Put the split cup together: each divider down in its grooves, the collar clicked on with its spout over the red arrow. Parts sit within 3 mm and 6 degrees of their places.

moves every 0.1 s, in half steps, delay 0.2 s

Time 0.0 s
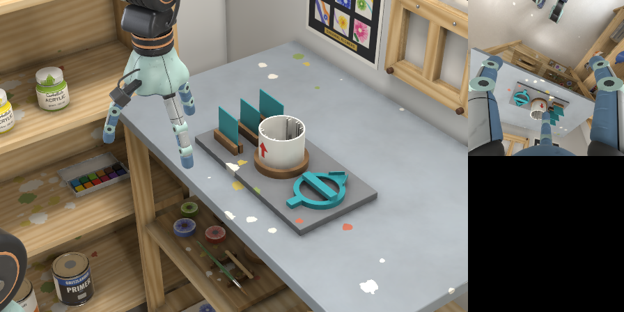C536 R473659496500600501447500585142t500418647i571541647m429541647e430561429

hold
B504502500
B514506500
B528512500
B540518500
B549522500
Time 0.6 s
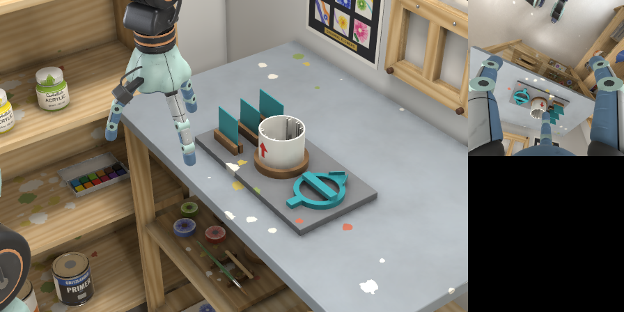C536 R475658499501600501447499585142t500418647i571541647m429541647e431562431

B552523500
B551523500
B546521500
B537517500
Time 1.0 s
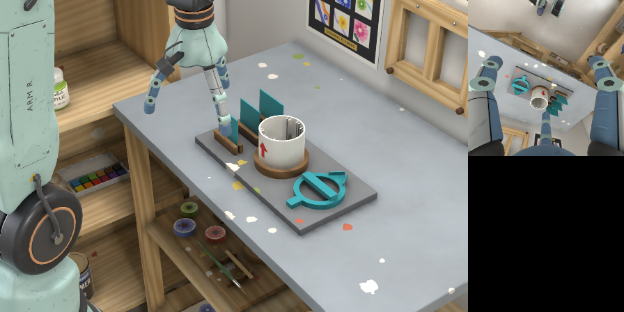C536 R489659519500600501447500585142t500418647i571541647m429541647e444561449

B526511500
B511504500
hold
hold
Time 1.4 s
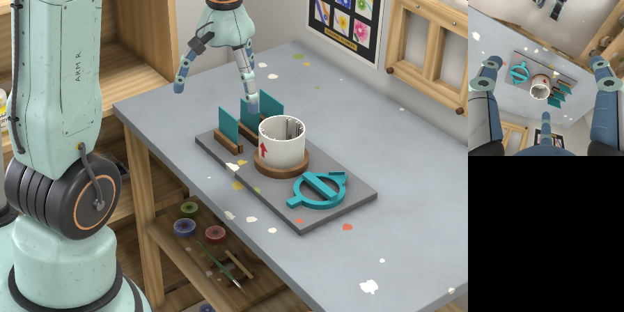C536 R498659533500600500447500585142t500418647i571541647m429541647e454561464

hold
hold
hold
hold
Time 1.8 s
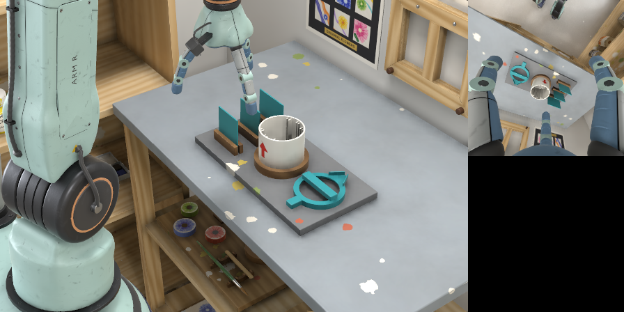C536 R497659532500600501447500585142t500418647i571541647m429541647e454562464

hold
hold
hold
R506506519500502500500t500509500i492495500m508495500
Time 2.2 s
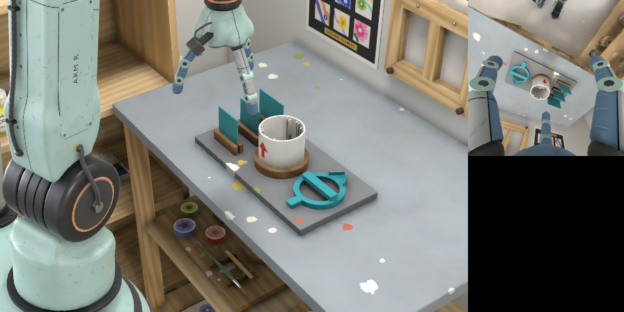C536 R497659532500600501447500585142t500418647i571541647m429541647e454562464

R514512540500508500500t500512500i490494500m510494500
R521520563500522500500t500511500i490495500m510495500
R526524577500536500500t500508499i491495499m509495499
R529528584500550500500t500506500i491495500m509495500
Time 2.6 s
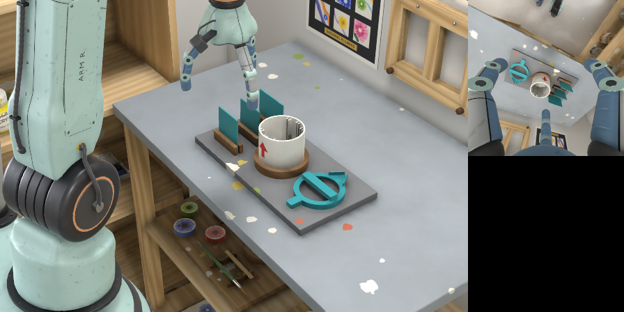C536 R500661540500600500454500589126t500429647i561535647m439535647e459563472

R529528584500560500500t500505500i491494500m509494500
R527528581500562500500t500506500i490494500m510494500
R527528583502564498500t500507500i490494500m510494500
R529530584502564498500t500508500i490495500m510495500
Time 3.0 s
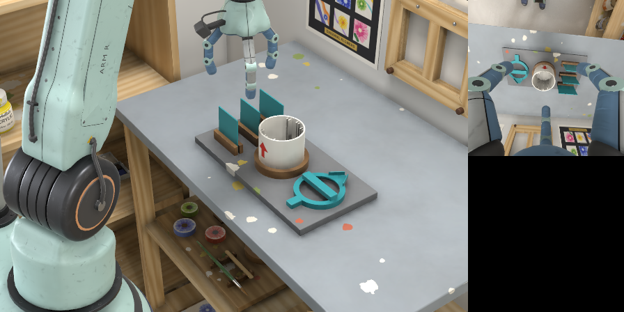C536 R505666556500600499488500599108t500435647i552530647m448530647e466568484

R529532582502564500500t500508500i490494500m510494500
R527534580502562500500t500508500i490494500m510494500
R527538580502564498500t500508500i490494500m510494500
R526542575502562498500t500509500i489494500m511494500
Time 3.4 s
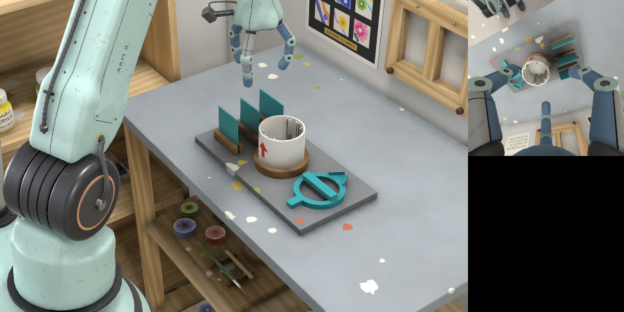C536 R512674576499600500542500591081t500446647i539523647m461523647e475580504

R524548573502560498500t500511500i489494500m511494500
R523556565502550500500t500512500i489494500m511494500
R520564557502536500500t500512500i489494500m511494500
R514560536502520498500t500512500i495497500m505497500
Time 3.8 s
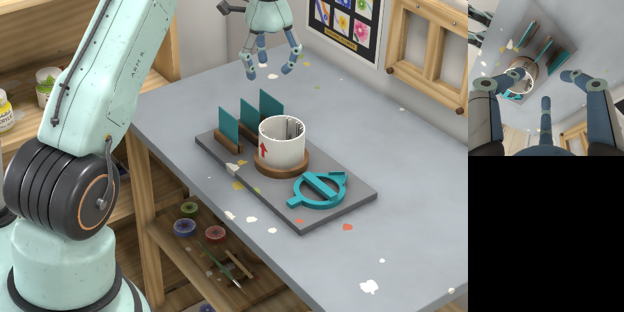C536 R517683591500600500574500567057t500456647i529517647m471517647e480591515

R506548517t500513500i495497500m505497500
R502526504t500513500i496498500m504498500
Rt500503499i494497498m506497498
R500500500500500500500t500509496i484491493m516491493
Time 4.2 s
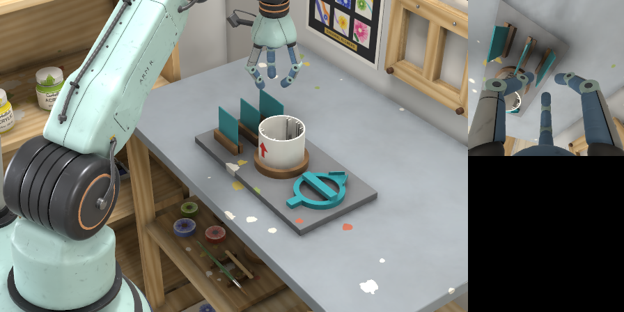C536 R519695597500600501582500557035t500471647i521512647m479512647e483602523

Rt500504499i496497498m504497498
Rt500511497i490494495m510494495
Rt500499502i508504503m492504503
Rt500498502
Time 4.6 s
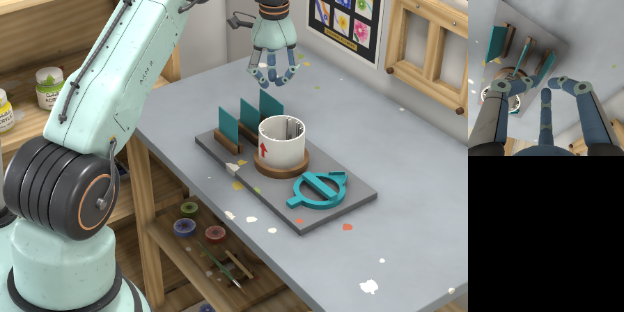C536 R519695598500600501582500557014t500480645i511506643m489506643e483602524

hold
hold
R500510500
R498524498
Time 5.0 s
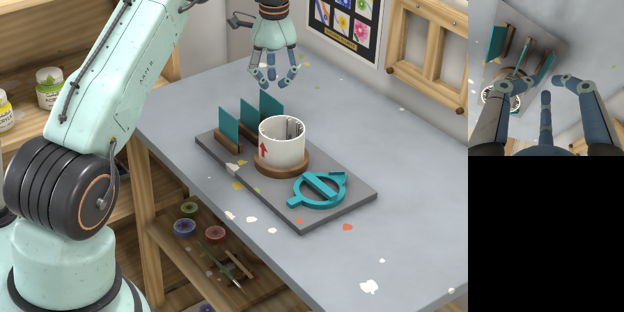C536 R519695598500600501582500557024t500479647i517510646m483510646e483602524

R496536498
R496540498500500498500t500505500i497498501m503498501
R498532500
R500520500t500505500i496498500m504498500
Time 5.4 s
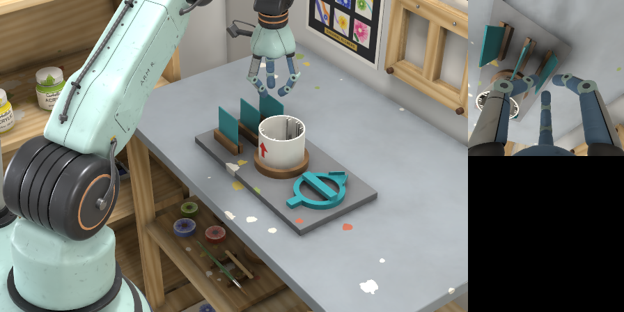C536 R519701597500600501582500557026t500479647i518510646m482510646e484604525

R500510500t500505500i495497500m505497500
R500504500t500505500i495497500m505497500
Rt500505500i495498500m505498500
Rt500505500i495497500m505497500
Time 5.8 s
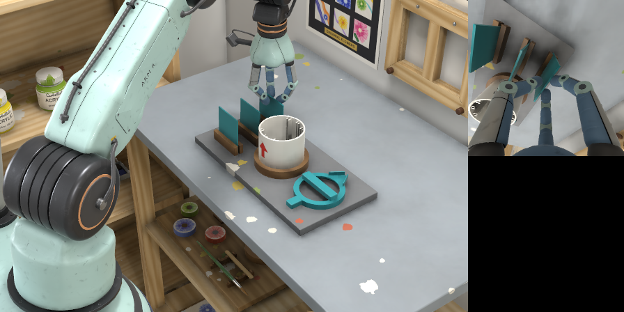C536 R519705597501600501582499557013t500486647i513507647m487507647e484605526

Rt500505500i495497500m505497500
Rt500500499i495497500m505497500
Rt500500499i494496499m500500499
Rt500511494i488492492m512492492
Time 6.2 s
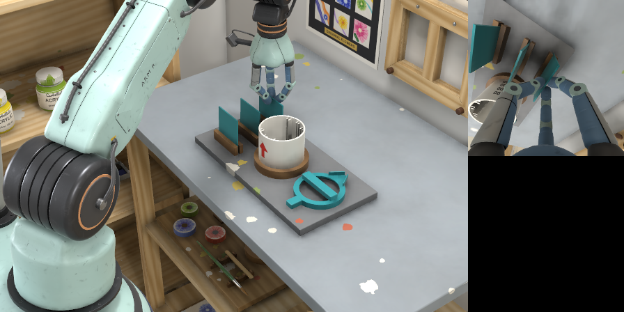C536 R519705597501600501582499557005t500489648i509506648m491506648e484605526

Rt500522488i479487483m522487483
Rt500528482i473483474m530482474
Rt500526483
hold
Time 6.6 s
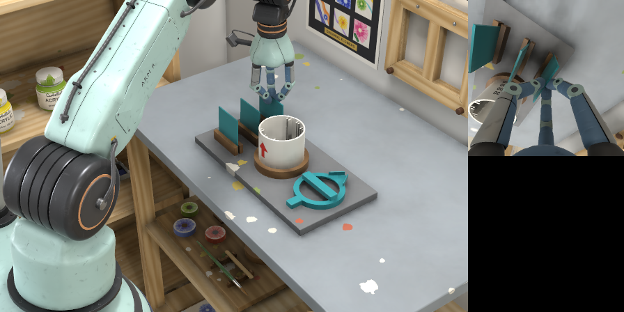C536 R519705597501600501582499557000t500491646i505504646m494505646e484605526

R500498500i474482476
R500486500t500525484
R500470500500502500500
R500444500500506500500
R500426500500516500500
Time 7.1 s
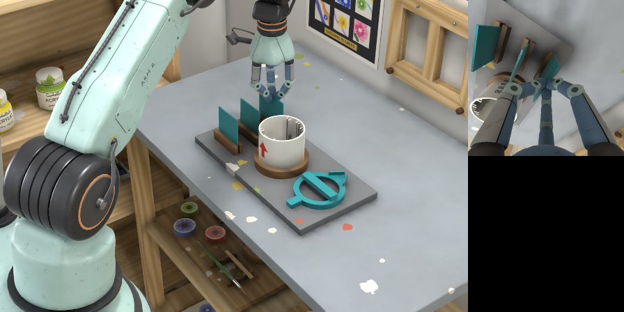C536 R519703597501600501582499557000t500492646i505504646m495504646e484605525

R500422500500536500500
R500428500500556500500
R501438492500566502500
R504448480500568502500i475481476
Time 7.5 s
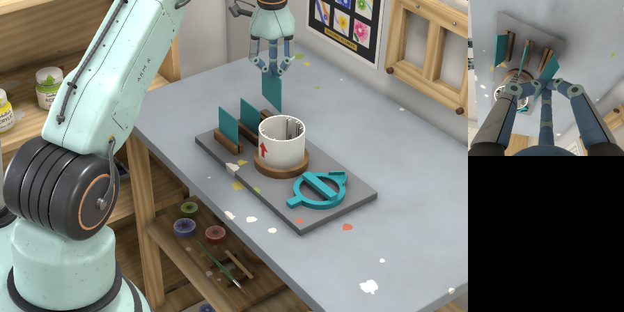C536 R519687597501600501592499540000t500492646i505504646m495504646e482599522

R506464462500568500500
R506482448500566500500
R506492442500568500500
R509498441500568500500
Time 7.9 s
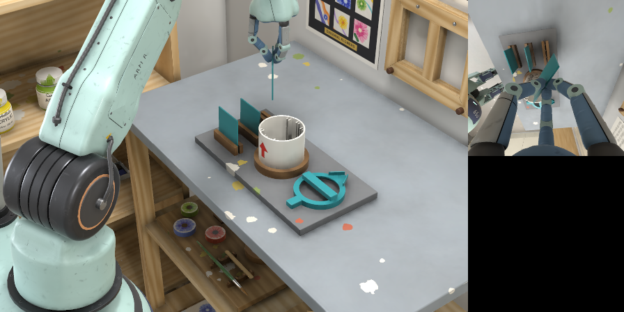C536 R520677590501600501599500483000t500491646i505504646m495504646e481591515

R507500440500566500500
R507502440500566502500
R507506434500564502500
R509512435498554500500
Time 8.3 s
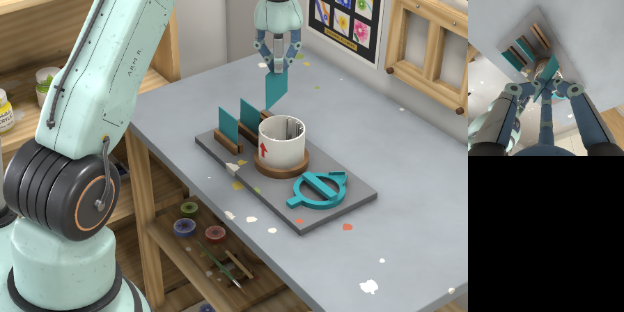C536 R521677578501600502581500442000t500491646i505504646m495504646e480585508

R506520450498534500500
R503524470500514500500t499525484i476480476
R501518488
hold
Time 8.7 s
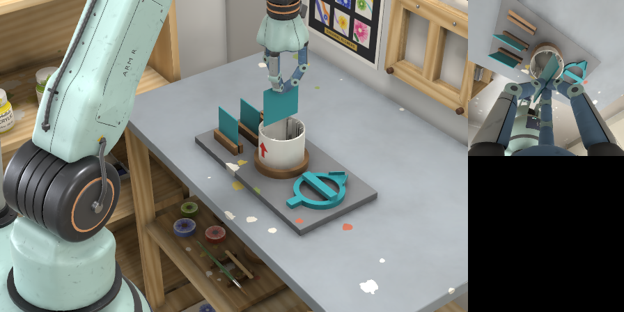C536 R523681566501600501557501418000t500491646i505504646m495504646e479580501

hold
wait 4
R500502500t499525483i476480476
R502506498500504500500t499525483
R504510498t499525483i476479476
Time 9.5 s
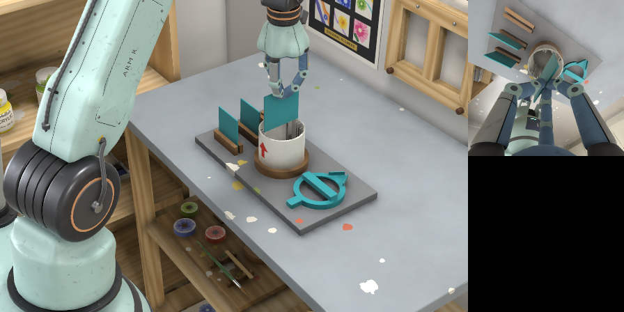C536 R523682565501600501557501418000t500491646i505504646m495504646e479580500

R502512500500502502500t499525483
R500512500t499525483
R500510500t499525483
R500510500t499525483
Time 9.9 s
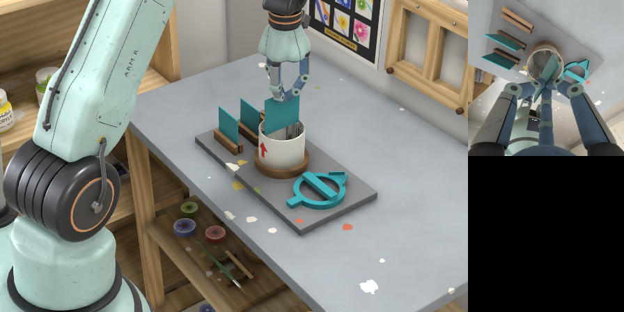C536 R523685565500600501555501417000t500491646i505504646m495504646e480581501

Rt499525483i477479476
Rt498525483
Rt498525483
Rt498525483
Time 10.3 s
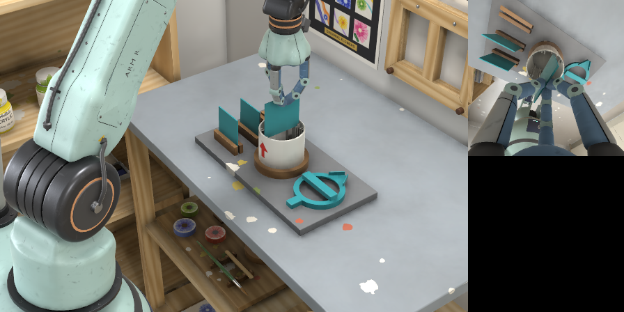C536 R523686565500600501555501417000t500491646i505504646m495504645e481581502

R500502500t498525483
R500518500t498525483
R500538500t498525483
R500560500t498525483
R500572500t499521487i479484482m523486481
R500562500t500508496i492492494m509494494
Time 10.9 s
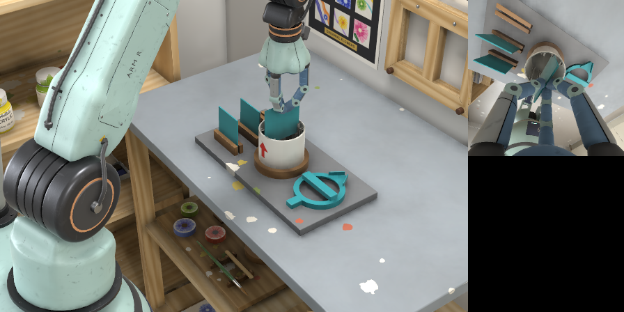C536 R523692565500600501555501417000t500491646i505504646m495504645e482582503

R500542500t500499500i501500500m499500500
R500520500t500497500i502501500m497501500
R500506500t500496500i504502500m496502500
R500502498t500497499
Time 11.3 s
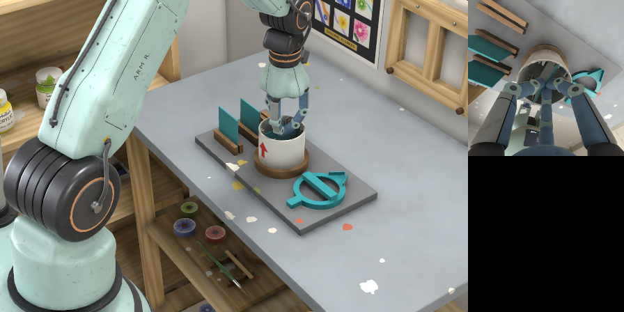C536 R523704565500600501555501417003t500489647i507505647m493505646e485588508

hold
Ri503501500m498501500
Rm498501500
Ri502501500m498501500
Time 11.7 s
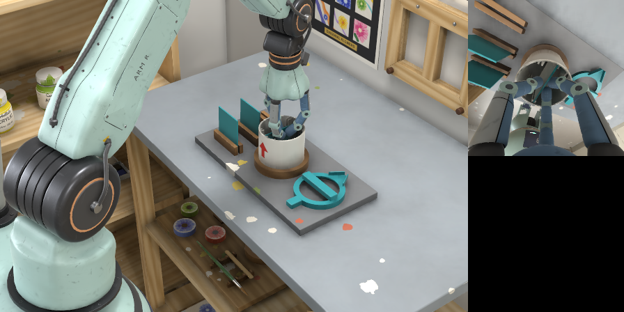C536 R523704565500600501555501417009t500486646i510506646m490507646e485588508

hold
Rt500500501m498500501
hold
R500498500
R500484500
R498466500500498500500t500496500i504502500m496502500
R489454507500480500500t500493500i506503500m495503500
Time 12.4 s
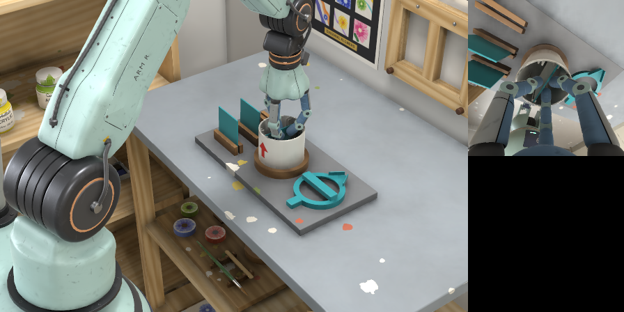C536 R523704565500600501555501417013t500486647i512507646m487507647e485588507

R476450515500458500500i506503500m495503500
R468466521498442500500
R465484522498434500500
R463496524500430500500
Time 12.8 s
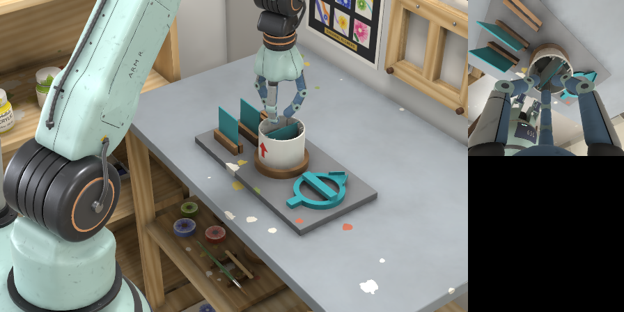C536 R520694567500600501572501431024t500479647i517510646m483510647e482584505

R463498524500430500500
R465500522500430500500
R463500522500430500500
R463500522500432500500
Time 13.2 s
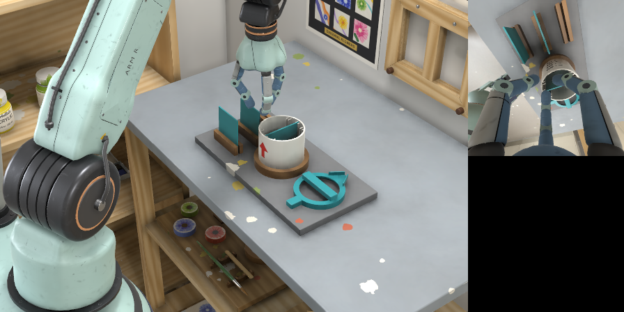C536 R512693572500600500597500477026t500479647i518510646m482511647e478583507

R463500524500432500500
R461502526500430500500
R459504526500434500500
R463512522500452500500
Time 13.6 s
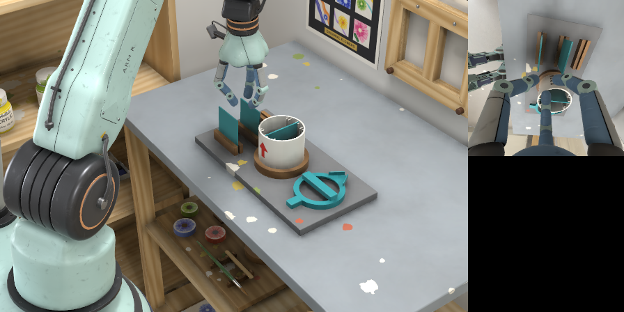C536 R503693577501600500596499530026t500479647i518510646m482511647e475583509

R472520517500474500500
R485516508
hold
R500500500
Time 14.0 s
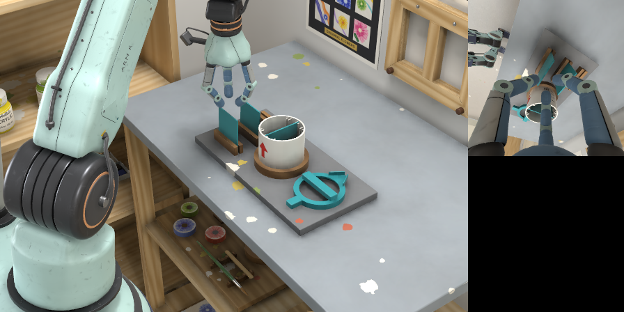C536 R496696582501600500582499557026t500479647i518510646m482511647e472585512

hold
hold
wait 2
R498518500
R498536500t500506500i496498500m505497500
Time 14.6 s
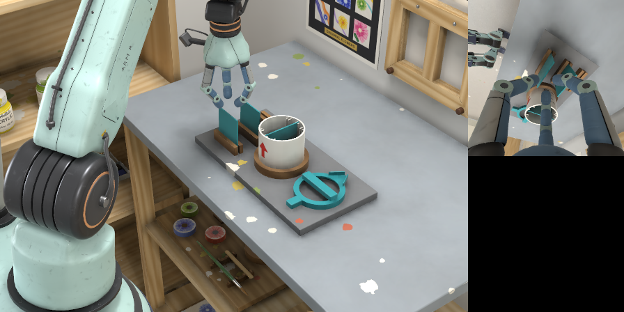C536 R496696582501600501582499557026t500479647i518510646m482511647e472585513

R500542502
R500534500t500506500i496498500
R500518500t500506499i496498500m505497499
R500504500t500506500i496498500m505497500
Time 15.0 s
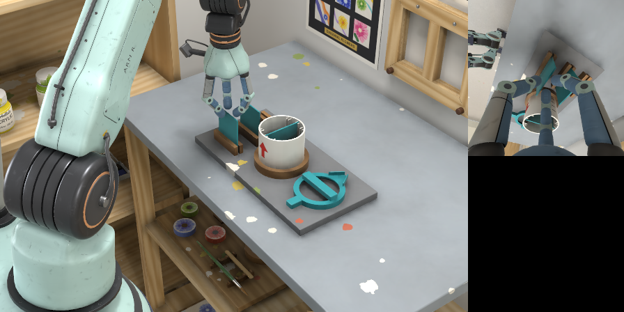C536 R496704582501600500582499557017t500484647i515509646m486508647e474588516

Rt500505500i496498500
Rt500505500i496498500m504497500
Rt500500499i496497500m501499500
Rt500500499i495497500
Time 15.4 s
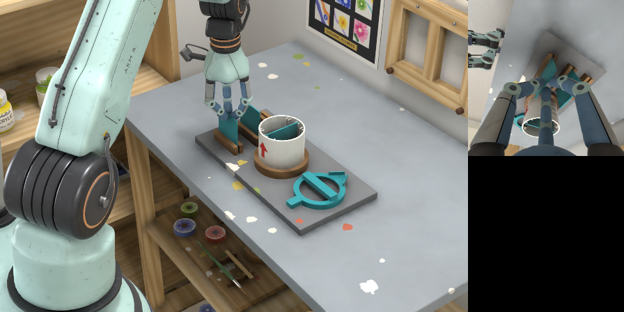C536 R496704582501600501582499557008t500489647i512507647m490506647e474588516

hold
Ri495497499m500500499
Rt500510496i489493493m513492493
Rt500519489i479487483m523486483
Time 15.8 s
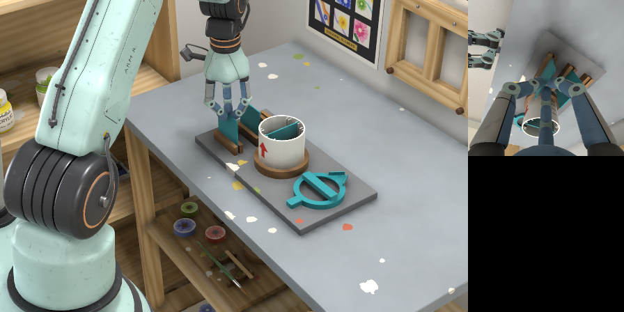C536 R496704582501600501582499557006t500488647i508505647m490506647e474588516

Rt500526483i473483475m530482475
hold
R500498500
R500486500i473484475
R500470500t500523485
